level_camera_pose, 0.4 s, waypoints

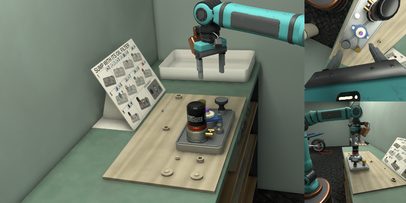R 166 545 1431, 0 100 0, -90 0 -43, 80. Camera 788, -4 41 91, 100 10 0
R542636608500600500410500457080

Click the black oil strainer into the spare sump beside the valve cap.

done
